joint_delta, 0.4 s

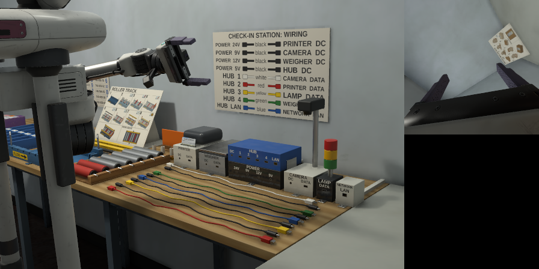R joints -80 101 64 134 -11 33 7, 538 -170 452, -2 -100 0, 43 -1 -90, 110. Torso joints 608. Base. Camera -360 -1030 523, 71 67 -21, 68 -73 -4

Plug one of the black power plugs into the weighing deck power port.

R500467539518290212202500 B500500500
